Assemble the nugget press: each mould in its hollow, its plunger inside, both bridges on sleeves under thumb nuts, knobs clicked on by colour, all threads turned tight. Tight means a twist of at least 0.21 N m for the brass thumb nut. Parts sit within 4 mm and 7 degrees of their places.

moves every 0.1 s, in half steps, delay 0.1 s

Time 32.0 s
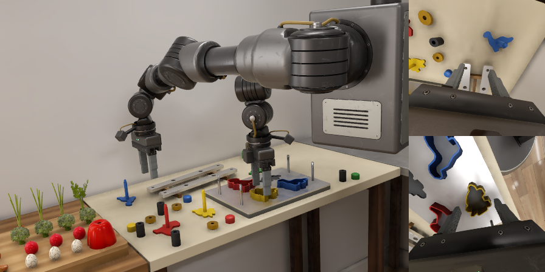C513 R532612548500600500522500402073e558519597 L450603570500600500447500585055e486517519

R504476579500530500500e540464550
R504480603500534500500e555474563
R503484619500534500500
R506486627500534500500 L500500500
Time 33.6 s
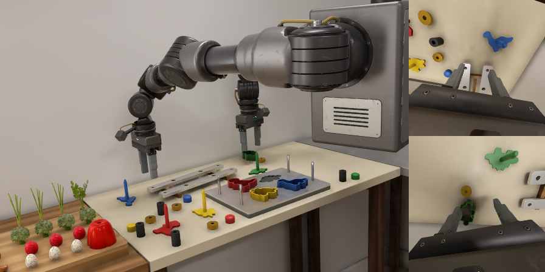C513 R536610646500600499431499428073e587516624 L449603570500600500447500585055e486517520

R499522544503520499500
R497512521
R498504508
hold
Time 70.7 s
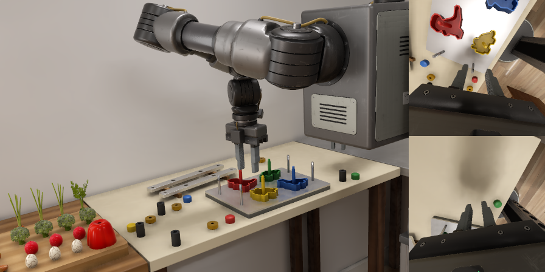C513 R603603599500600500588500453022e646500625 L519596538500600500571500430040e469496524

L402526418499486502500e423526375
L403526414499484502500e433522362
L407526414500484500500e447526351
L411528412500486500500e455542333
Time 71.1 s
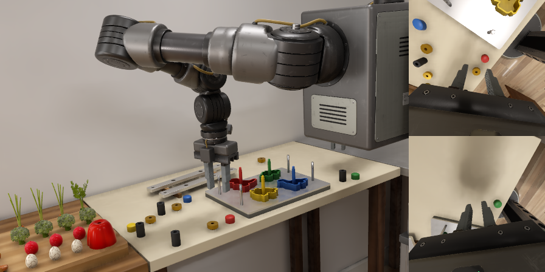C513 R602603599500600500588500453022e646500625 L498602521500600501578500438040e451502496

L413528413500486500500e474548333
L421526418499484502500e490534354
L437524430499486502500
L454520449499488502500
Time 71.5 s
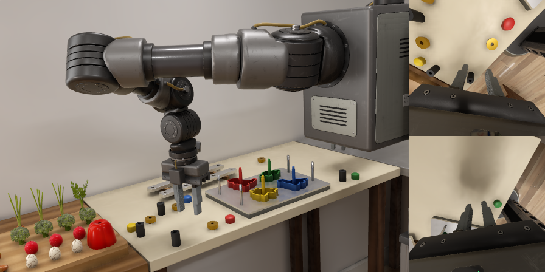C513 R602603599500600500588500453022e646500625 L480608502501600500585500447040e445511461

Re500502500 L469518465500490500500e508526437
L483510483
hold
L500500500
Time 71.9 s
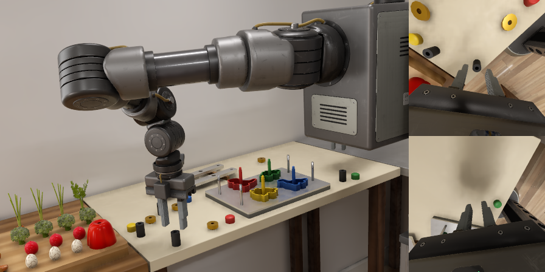C513 R603603599500600500588500453022e646500625 L472612494501600500588500453040e446515446

L502500501
hold
hold
hold
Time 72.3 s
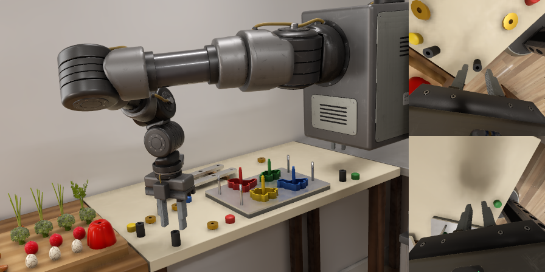C513 R603603599500600500588500453022e646500625 L472612494500600501588500453040e446515446

L502516501
L502532501
L502538501
L502534501500500500474
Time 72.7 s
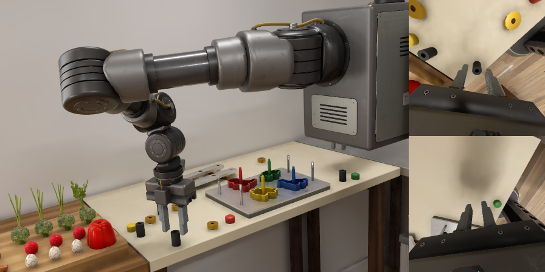C513 R603603599500600500588500453022e646500625 L472616494500600500588500452040e446516448

L502520501
hold
hold
hold
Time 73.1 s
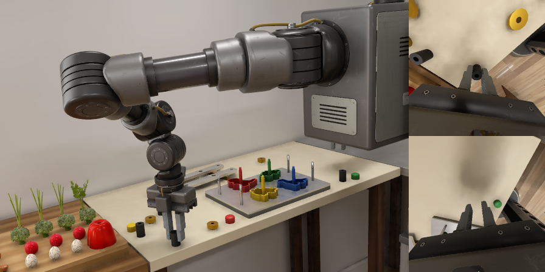C513 R603603599500600500588500453022e646500625 L472620494500600500588500452020e446519449

hold
L501500498500500500493
L501500498500500500504
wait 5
L506484506
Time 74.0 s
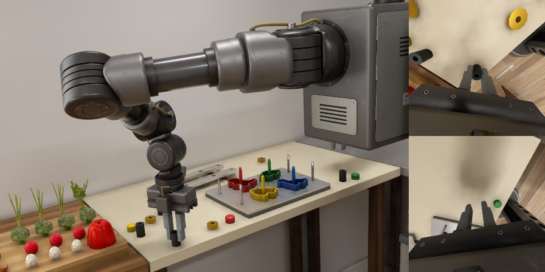C513 R603603599500600500588500453022e646500625 L472620494500600500588500452020e446519449

L516468516
L531458530
L545456546
L562454563
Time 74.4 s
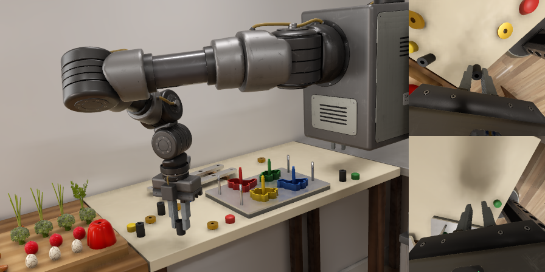C513 R603603599500600500588500453022e646500625 L477613499500600501588500452020e445516453

L578454577e506464646
L590452587
L596454593
L595456590500498500500
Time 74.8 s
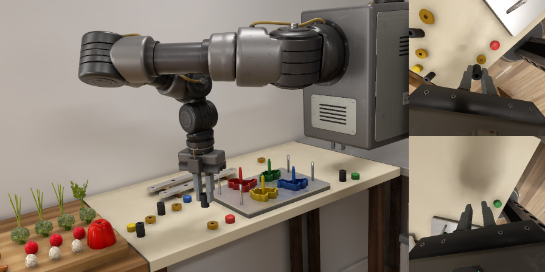C513 R602603599500600500588500453022e646500625 L494603516500600500588500452020e447509482

L584462581e560458634
L569470567
L554482551
L536498533
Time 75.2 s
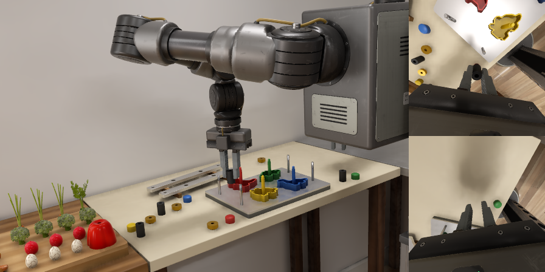C513 R603603599500600500588500453022e646500625 L511595532499600500588501453020e459501511

L520510521
L508510510
hold
hold
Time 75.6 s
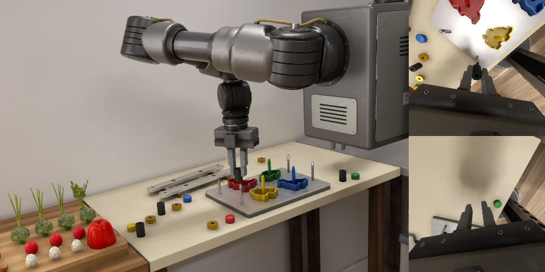C513 R603603599500600500588500453022e646500625 L515597536500600500588500453020e464502518

hold
L500500500
hold
hold
hold
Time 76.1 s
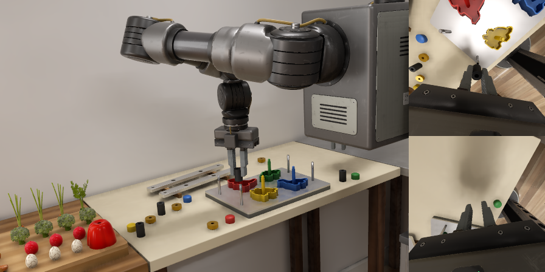C513 R603603599500600500588500453022e646500625 L515597536500600500588500453020e463502518

hold
L502504504
L505510508
L505512508
L504514505
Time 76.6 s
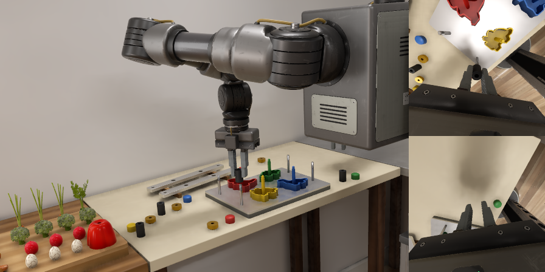C513 R603603599500600500588500453022e646500625 L516598537500600500588500453020e464503519

L502516504
L502516501
L501510498
hold
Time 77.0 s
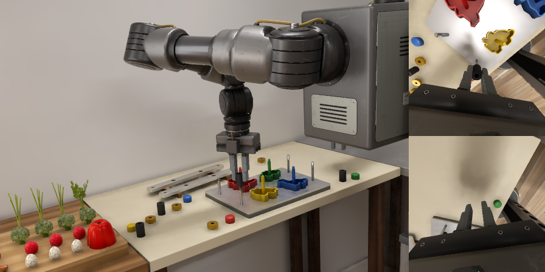C513 R603603599500600500588500453022e646500625 L516601537500600500588500453020e465506520

hold
hold
L500506500
L500514500
L500516500
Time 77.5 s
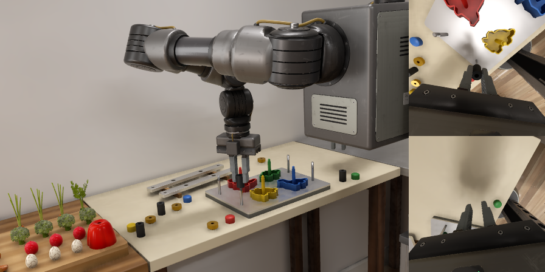C513 R603603599500600500588500453022e646500625 L516602537500600500588500453020e464507520

L500512500
L500510500
L500510500
hold
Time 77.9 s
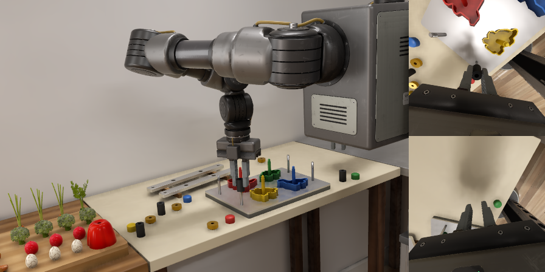C513 R603603599500600500588500453022e646500625 L516605537500600500588500453020e465510521

hold
hold
L500520500
L500542500
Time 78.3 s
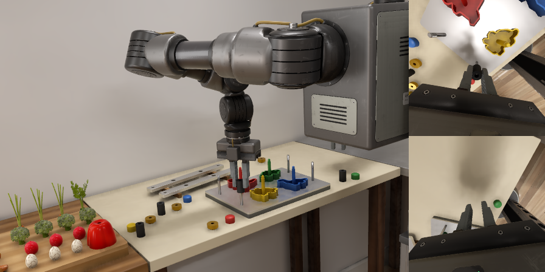C513 R603603599500600500588500453022e646500625 L516606537500600501588500453020e464510521

L500548500
L498542499e505530503
L500524500
L500508500
